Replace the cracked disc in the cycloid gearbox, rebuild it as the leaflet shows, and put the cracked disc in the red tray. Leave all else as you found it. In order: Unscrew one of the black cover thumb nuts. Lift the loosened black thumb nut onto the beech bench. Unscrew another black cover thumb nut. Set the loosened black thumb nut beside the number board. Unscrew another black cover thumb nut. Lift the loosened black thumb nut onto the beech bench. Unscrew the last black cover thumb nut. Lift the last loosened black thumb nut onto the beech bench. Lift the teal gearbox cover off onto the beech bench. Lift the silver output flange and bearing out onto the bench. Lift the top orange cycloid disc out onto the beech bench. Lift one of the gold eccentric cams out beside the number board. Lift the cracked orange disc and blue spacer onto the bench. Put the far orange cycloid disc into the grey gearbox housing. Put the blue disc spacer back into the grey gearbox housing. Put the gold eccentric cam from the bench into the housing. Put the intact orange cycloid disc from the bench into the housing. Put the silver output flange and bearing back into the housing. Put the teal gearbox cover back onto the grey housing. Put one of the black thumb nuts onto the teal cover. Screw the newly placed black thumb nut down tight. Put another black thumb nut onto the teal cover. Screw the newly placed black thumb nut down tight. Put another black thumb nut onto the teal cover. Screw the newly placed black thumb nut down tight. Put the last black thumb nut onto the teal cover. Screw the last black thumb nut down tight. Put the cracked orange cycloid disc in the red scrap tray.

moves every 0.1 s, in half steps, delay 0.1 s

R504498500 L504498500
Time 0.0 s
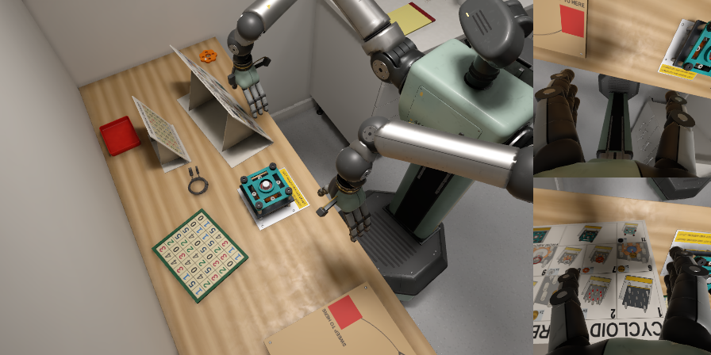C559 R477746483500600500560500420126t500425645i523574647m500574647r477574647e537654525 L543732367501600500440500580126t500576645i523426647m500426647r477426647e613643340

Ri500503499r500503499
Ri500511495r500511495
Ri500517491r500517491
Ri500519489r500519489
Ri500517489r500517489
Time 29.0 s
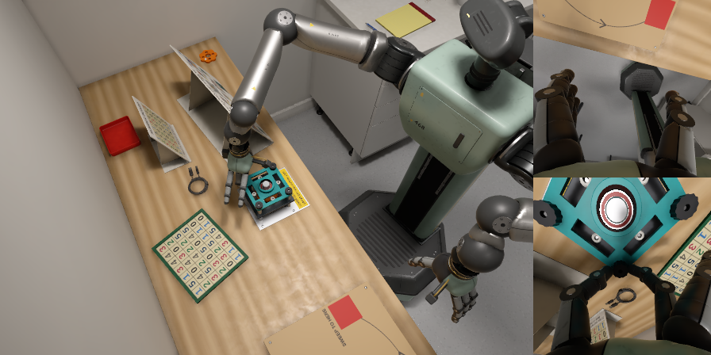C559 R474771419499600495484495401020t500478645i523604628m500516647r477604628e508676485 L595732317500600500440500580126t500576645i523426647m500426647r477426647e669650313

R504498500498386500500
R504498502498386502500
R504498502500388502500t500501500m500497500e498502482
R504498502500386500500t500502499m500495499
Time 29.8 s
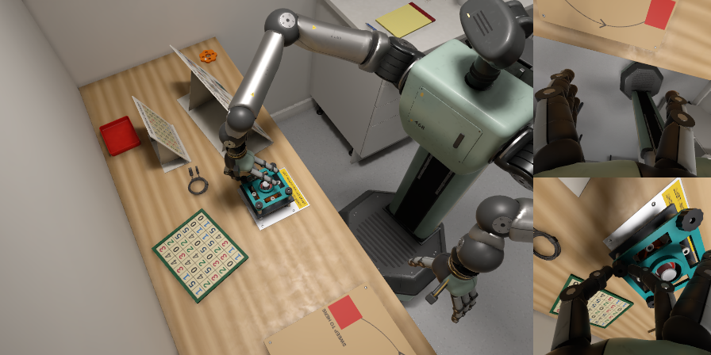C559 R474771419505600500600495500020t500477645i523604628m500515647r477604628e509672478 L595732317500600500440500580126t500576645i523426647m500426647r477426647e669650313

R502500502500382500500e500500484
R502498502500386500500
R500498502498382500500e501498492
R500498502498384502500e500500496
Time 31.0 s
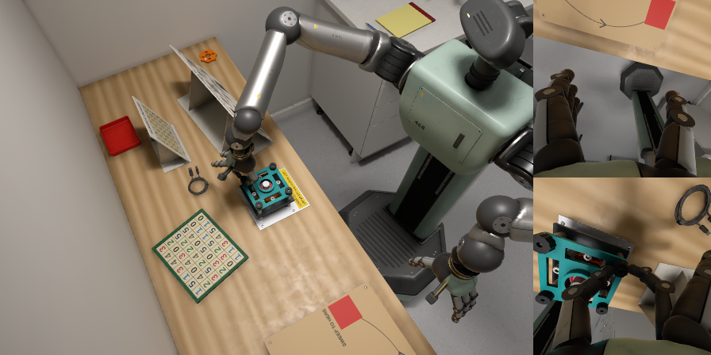C559 R473770419496600503414495551020t500478646i523604628m500516647r477604628e509671479 L595732317500600500440500580126t500576645i523426647m500426647r477426647e669650313

Rt500501498m500497499
Rm500495499
hold
R502498502t500501500m500497500
R502498502500506500500t500501501m500500499
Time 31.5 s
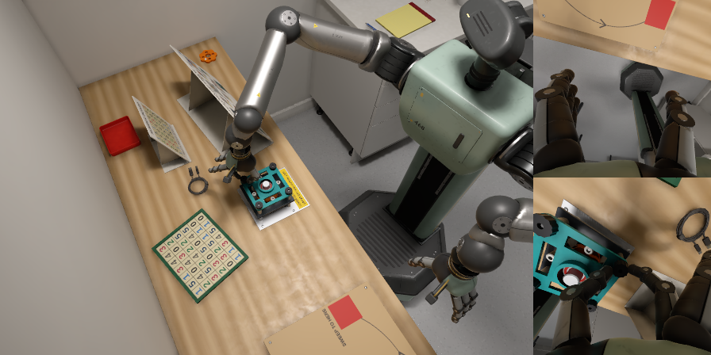C559 R473771419495600503409495540021t500477645i523604628m500516647r477604628e509671479 L595732317500600500440500580126t500576645i523426647m500426647r477426647e669650313

R502496502500544500500t500500501m500501500
R504496502500590500500
R504494502500612500500t500499500m500501500
R502494502500616500500t500498500m500503500
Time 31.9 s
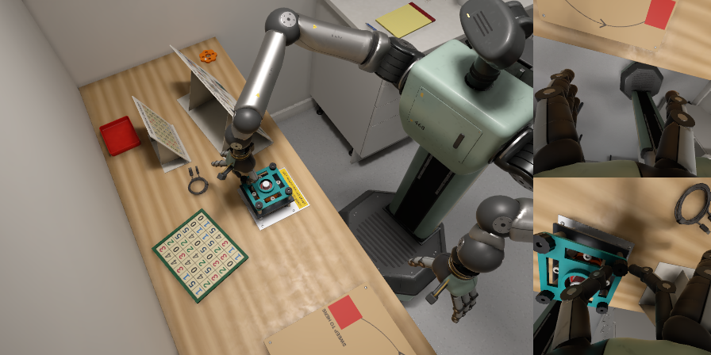C559 R473770420496600504427495568023t500476646i523604628m500517648r477604628e509673479 L595732317500600500440500580126t500576645i523426647m500426647r477426647e669650313

R502496502500618500500t500494499m500507499
R504498500500614500500t500492499i500499501m500509499r500499501e497506488
R504498500500616500500t500496499
R504496500502616500500t500499500m500504500e499504492
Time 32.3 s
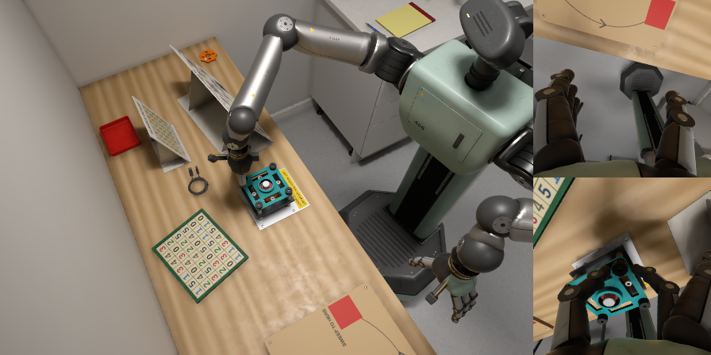C559 R473770420500600505505495600033t500472645i523604628m500522647r477604628e507676478 L595732317500600500440500580126t500576645i523426647m500426647r477426647e669650313

R504498502502618500500t500502500e501500494
R502498498500618500500
R504500500500616500500e498506504
R502500500500618498500e499502506
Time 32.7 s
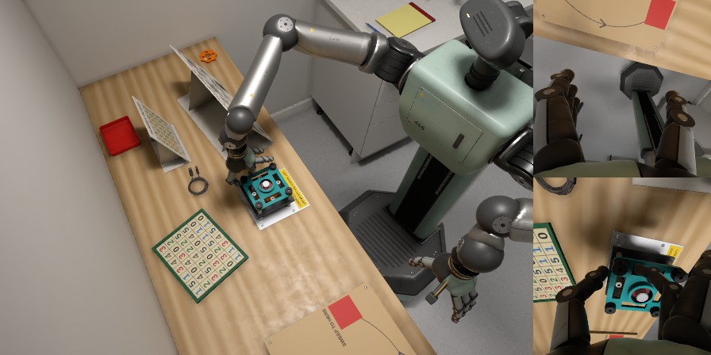C559 R474769419504600504579495561037t500471645i523603629m500526647r477603629e507677479 L595732317500600500440500580126t500576645i523426647m500426647r477426647e669650313

R502496498500616500500
R502498500500616500500e499506510
R502498500500616500500
R502498500500616500500e497514512
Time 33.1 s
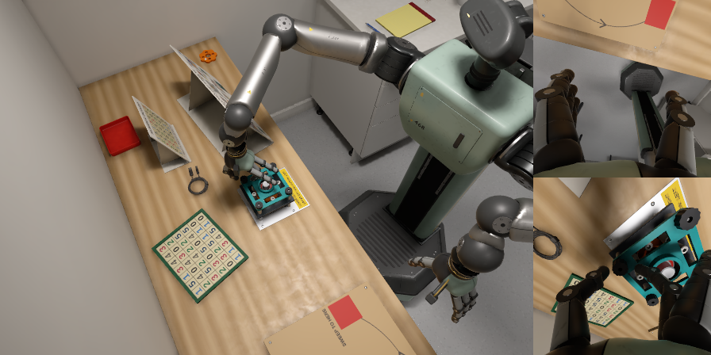C559 R474770419505600499597495478037t500472645i523603629m500526647r477603629e507678481 L595732317500600500440500580126t500576645i523426647m500426647r477426647e669650313

R500500500500616500500
R500498500500618500500e501500510
R500498500500616500500
R500496500500618500500e500504504
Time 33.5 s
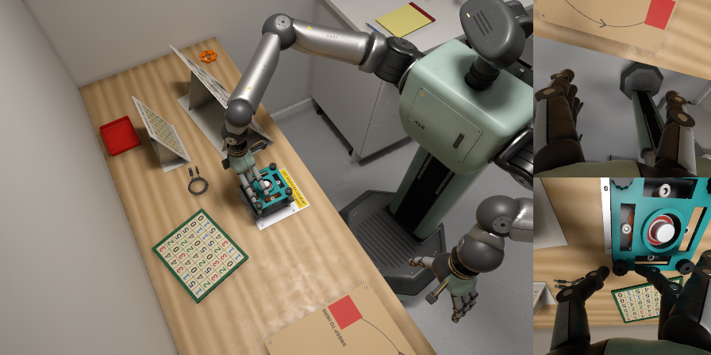C559 R474770419502600496546496411037t500472645i523603629m500526647r477603629e507680485 L595732317500600500440500580126t500576645i523426647m500426647r477426647e669650313

R502500502500618498500e500500500
R500498502498618500500
R500500502500616500500e501496494
R500504502500616500500e501492488
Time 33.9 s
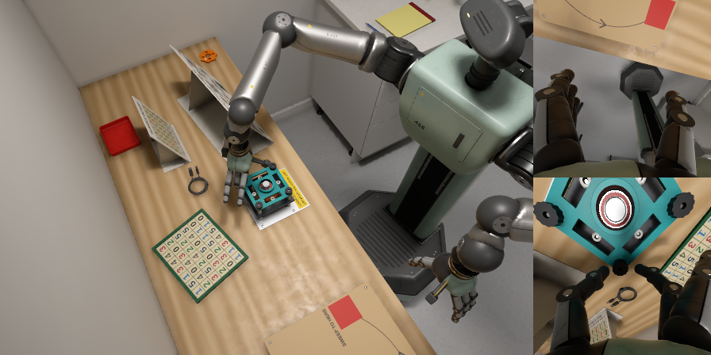C559 R473770419498600496461495408037t500472645i523603629m500526647r477603629e507681486 L595732317500600500440500580126t500576645i523426647m500426647r477426647e669649313

R500502500500618500500
R502504502500612500500
R502502502500572500500
R502500502500526500500
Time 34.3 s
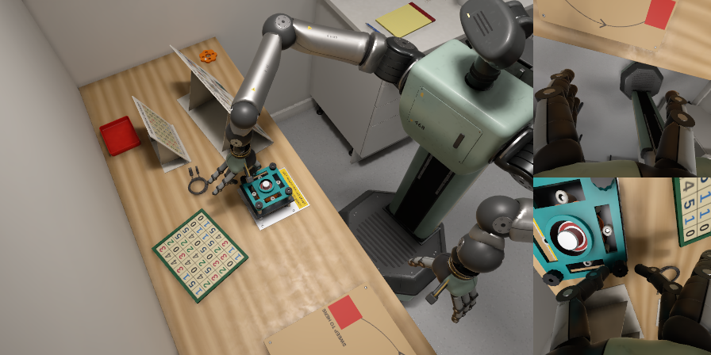C559 R473771419495600499405495469037t500472645i523603629m500526647r477603629e506682485 L595732317500600500440500580126t500576645i523426647m500426647r477426647e669650313

R502498502
R502498502500500500500
Rt500507500i500501499m500493500r500501499
Rm500487500
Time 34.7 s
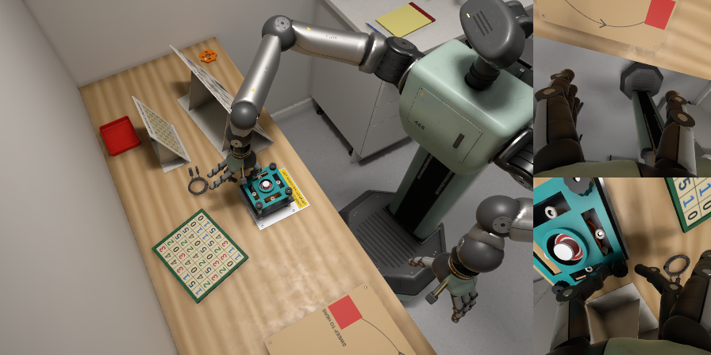C559 R473771419495600500402495481036t500472645i523603629m500526647r477603629e506682485 L595732317500600500440500580126t500576645i523426647m500426647r477426647e669650313

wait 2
Rt500505499
Rt500507498m500494498
Rt500508498m500492498
Rt500509497m500489497
Rt500510496m500487496
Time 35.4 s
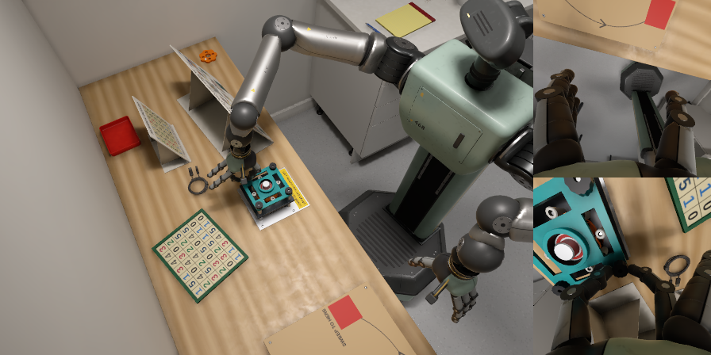C559 R473771419495600500402495481019t500478645i523604628m500515648r477604628e506682484 L595732317500600500440500580126t500576645i523426647m500426647r477426647e669650313

Rt500511496m500486495
Rt500512496m500484494
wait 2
R504498500500452500500e502490498
R504498500500404500500
R504498500500386500500e504486502
R504498500498384500500t500501500m500498499
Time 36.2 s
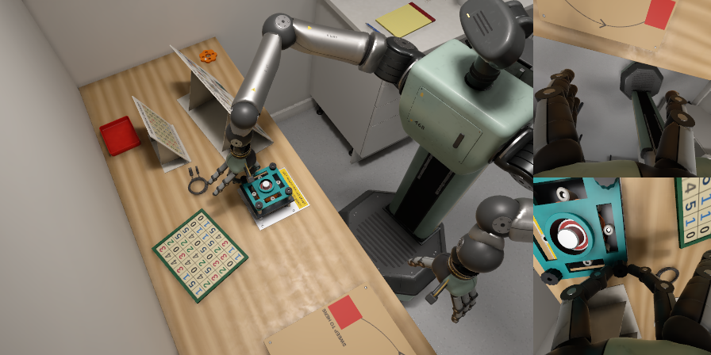C559 R473771419495600498414495449019t500478645i523604628m500515648r477604628e507681485 L595732317500600500440500580126t500576645i523426647m500426647r477426647e669650313

R506498501500382500500m500496498e505484494
R506498501500382500500m500494497
R506498501500382500500t500503499m500490495
R506498501500382500500t500504498m500488494e504480482
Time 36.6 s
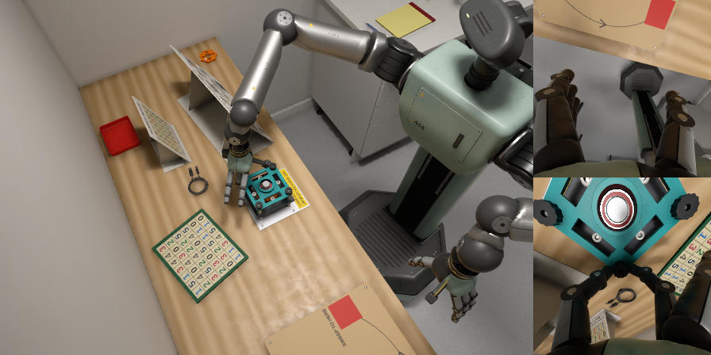C559 R474771419499600495484495401021t500477645i523604628m500516647r477604628e508677485 L595732317500600500440500580126t500576645i523426647m500426647r477426647e669650313

R506498501500382500500t500505498m500486494
R506498503500384500500
R504498504498382500500e502492480
R504498504498382500500e498504482
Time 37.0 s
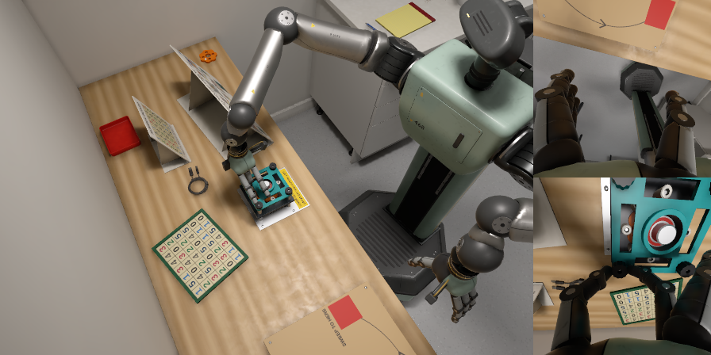C559 R474771419503600497565495424020t500477645i523604628m500514646r477604628e508673482 L595732317500600500440500580126t500576645i523426647m500426647r477426647e669649313

R504498504500382502500
R502498504500382502500e500498478
R502498504500384500500
R502498504500384500500e500500482
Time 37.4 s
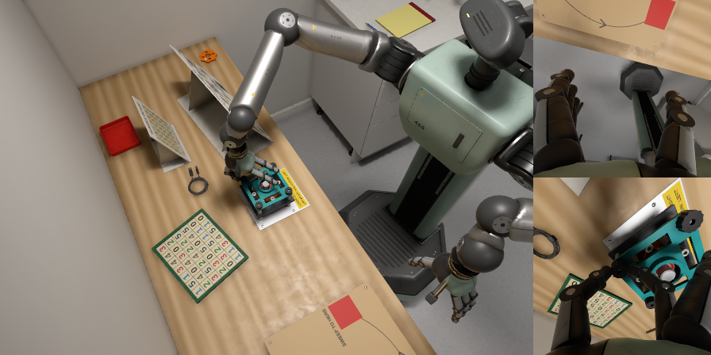C559 R474771419505600501600495502020t500476645i523604628m500514646r477604628e509673479 L595732317500600500440500580126t500576645i523426647m500426647r477426647e669650313

R502498502500384500500
R500498502500384500500e499502488
R500496502498384500500t500504500m500499501
R500498502498382500500t500506499m500498501e500500496
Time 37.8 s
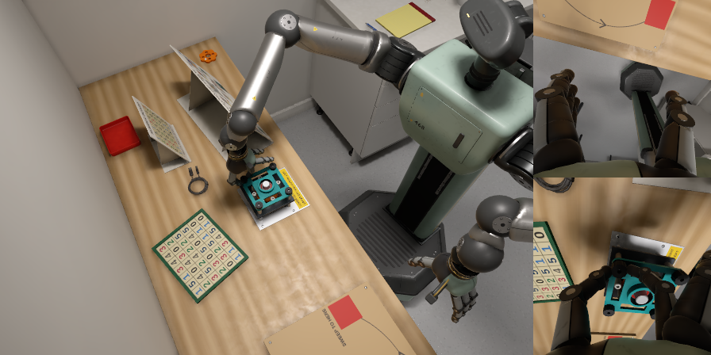C559 R474771420503600505563494577020t500476645i523604628m500514646r477604628e509672476 L595732317500600500440500580126t500576645i523426647m500426647r477426647e669649313

R502498500500382502500t500509499m500497502
R502498502500382502500t500510498m500494500e500500500
R502498502500382500500t500510497m500491498e498506504
R502500502500384500500t500510497m500488495e495512510
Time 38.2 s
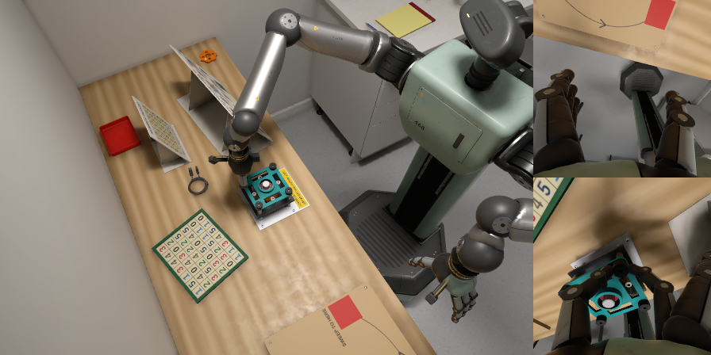C559 R473770420499600506481494598020t500479646i523604628m500516649r477604628e509671476 L595732317500600500440500580126t500576645i523426647m500426647r477426647e669650313

R500500502500384500500
R500500502498390500500t500499499m500496497
R502498502498432500500m500494496
R502498502500474500500t500499498m500492495
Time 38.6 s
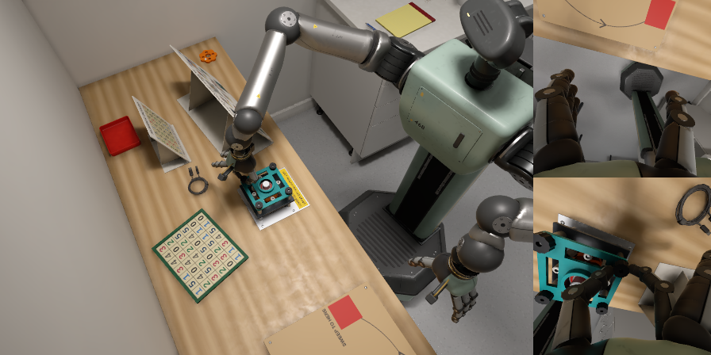C559 R473771419496600503414495551020t500479645i523604628m500516648r477604628e509671479 L595732317500600500440500580126t500576645i523426647m500426647r477426647e669649313

Rt500501498m500489494
Rt500503498m500487494
Rt500503499m500490496
Rt500501500m500497499
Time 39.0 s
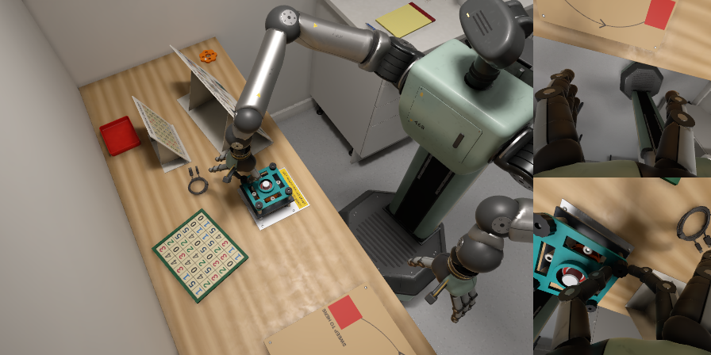C559 R473771420496600503409495541020t500477644i523604628m500515646r477604628e509670479 L595732317500600500440500580126t500576645i523426647m500426647r477426647e669649313

R504496500500508502500t500500501m500501501
R504494500500548500500t500499500m500502500
R504492500500590500500t500499500
R502494502500610500500t500498500m500501500
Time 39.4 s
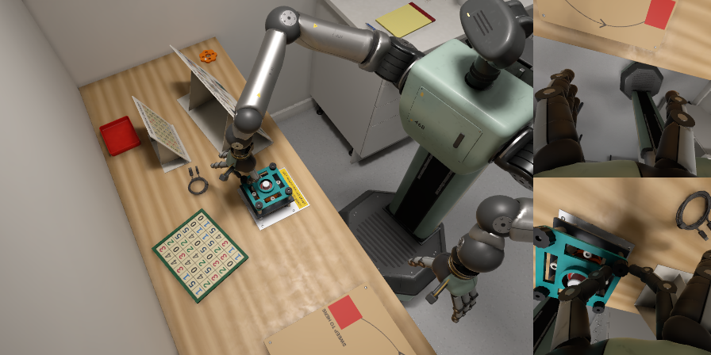C559 R473770420496600504421495561024t500476645i523604628m500517647r477604628e509671479 L595732317500600500440500580126t500576645i523426647m500426647r477426647e669649313

R502494502500614500500t500496500m500503500
R504496502500614500500t500495500m500507500
R504498502500614500500i500499501m500508500r500499501
R504498502500614500500t500498500e499504490
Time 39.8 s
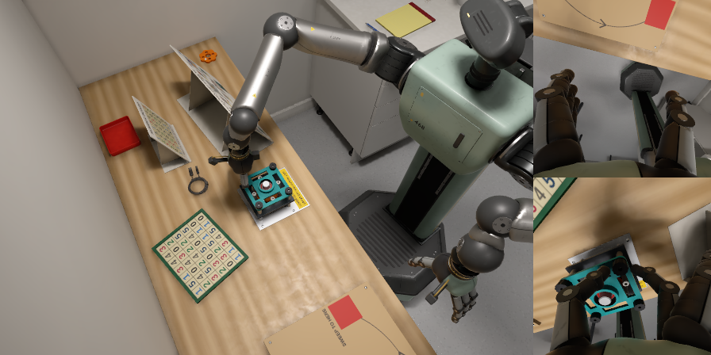C559 R474770420499600505494495600032t500472645i523604628m500522647r477604628e508675478 L595732317500600500440500580126t500576645i523426647m500426647r477426647e669649313

R504498502500614498500t500501500
R504496498500614500500t500501500e501498494
R504500500502616500500e500500496
R502498500502612500500
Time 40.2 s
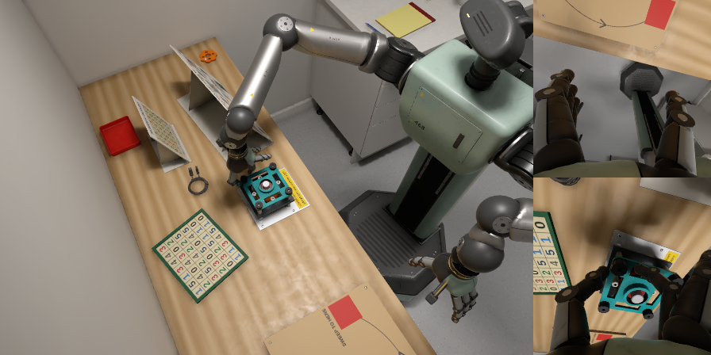C559 R474770420503600504571495570036t500472645i523603629m500526647r477603629e507677479 L595732317500600500440500580126t500576645i523426647m500426647r477426647e669650313

R502498500500612500500e497510506
R502498500500614500500e499502508
R502496500500614500500
R502498500500616500500e497512512
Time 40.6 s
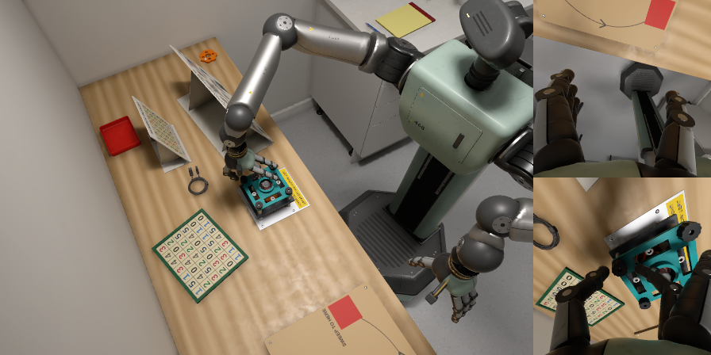C559 R474769419505600500600495493036t500472645i523603629m500526647r477603629e507677480 L595732317500600500440500580126t500576645i523426647m500426647r477426647e669650313

R500500500500612498500e499506508
R500498500500612500500
R500498500500612500500e499508512
R502498500500614500500e501498508
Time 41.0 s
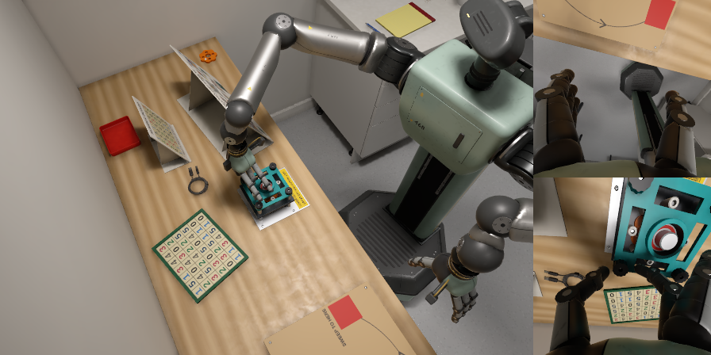C559 R474770419503600497560496420036t500472645i523603629m500526647r477603629e507680484 L595732317500600500440500580126t500576645i523426647m500426647r477426647e669650313

R500498500500614500500
R502498502500614500500e499506506
R500500502500612500500e502496500
R500500500500612500500
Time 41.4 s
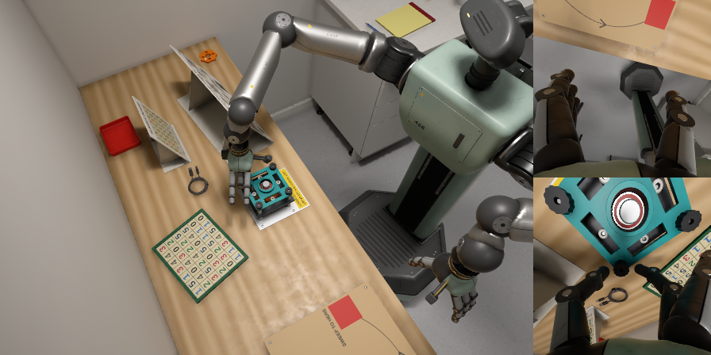C559 R474770419499600495480495402036t500472645i523603629m500526647r477603629e507680486 L595732317500600500440500580126t500576645i523426647m500426647r477426647e669650313

R502502502500614500500e499498490
R502502502500612500500e499496488
R502502502500604500500
R502502502500568500500
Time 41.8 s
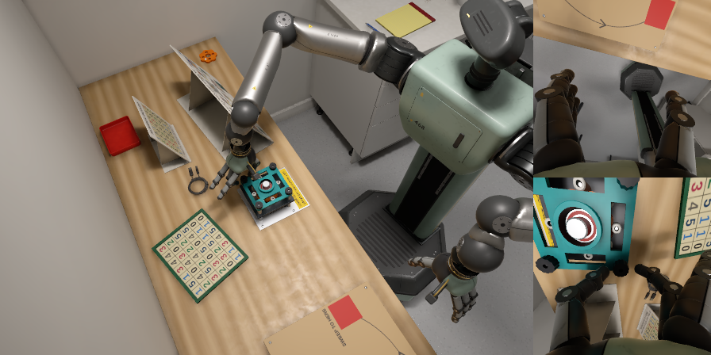C559 R473770419495600498414495449036t500472645i523603629m500526647r477603629e507679485 L595732317500600500440500580126t500576645i523426647m500426647r477426647e669649313

R500500502500526500500
hold
hold
Rt500507501i500502498m500496501r500502498
Rt500507500m500497501
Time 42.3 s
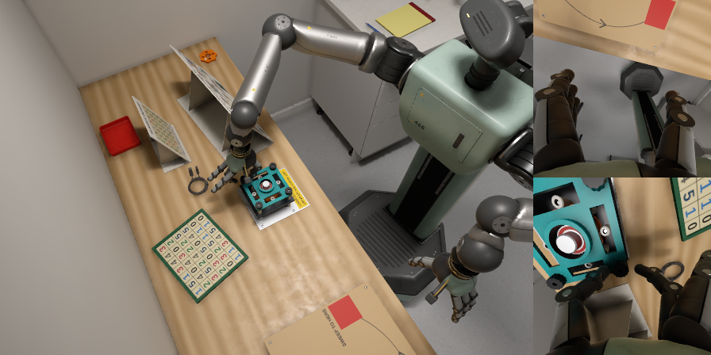C559 R473771419495600499405495468036t500472645i523603629m500526647r477603629e506681485 L595732317500600500440500580126t500576645i523426647m500426647r477426647e669650313

Rm500497501
Rt500503500m500496500
Rt500503500i500499500m500495500r500499500
Rt500504500m500495500
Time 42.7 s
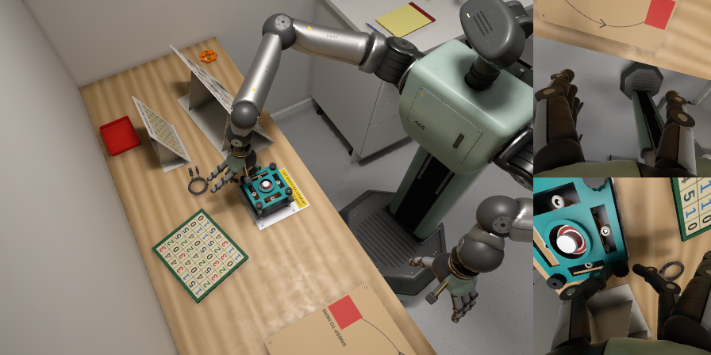C559 R473771419495600499405495468028t500477645i523605627m500523648r477605627e506681485 L595732317500600500440500580126t500576645i523426647m500426647r477426647e669650313

Rt500505500i500499501m500495500r500499501
Rt500505499m500494499
Ri500499501m500494499r500499501
Rt500505498i500499501m500493498r500499501
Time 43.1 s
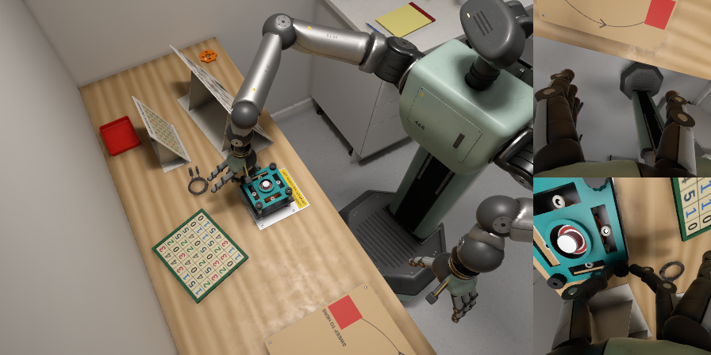C559 R473771419495600499405495468021t500479646i523604628m500518648r477604628e507681485 L595732317500600500440500580126t500576645i523426647m500426647r477426647e669650313

Rt500504497m500492498
hold
R502498500498492500500t500504496e500496496
R504498500498454500500t500505497m500492497e502490498
R504498498500410502500
R504498498500388502500
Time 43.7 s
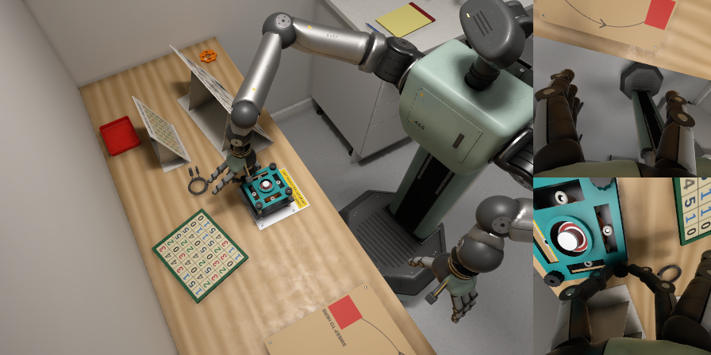C559 R473771419495600498411495455020t500478644i523603628m500516648r477603628e507680485 L595732317500600500440500580126t500576645i523426647m500426647r477426647e669650313

R506496499500386500500e505484494
R506496499500386500500
R506498499500386500500
R504496500500388500500e503484484
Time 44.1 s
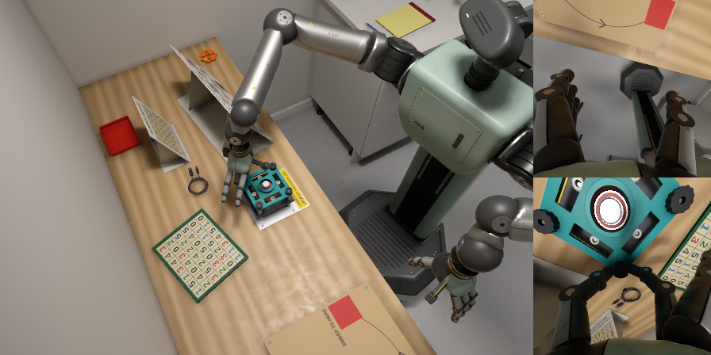C559 R474771419498600495474495403020t500478644i523603628m500516647r477603628e508677485 L595732317500600500440500580126t500576645i523426647m500426647r477426647e669650313

R504496500500388500500e500494484
R506498501500388500500
R506498503500386500500
R504496502500384500500t500503502m500496499e500496478
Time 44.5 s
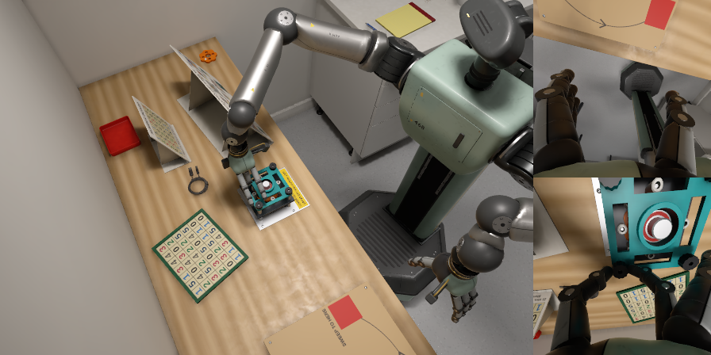C559 R474771419503600496555495416020t500477644i523603628m500515647r477603628e508675483 L595732317500600500440500580126t500576645i523426647m500426647r477426647e669649313

R504498502500388500500t500504502m500495499
R504498502498386502500t500504502e500496478
R504498502498386502500t500505501m500494499
R504500502500386500500t500507500e502494476
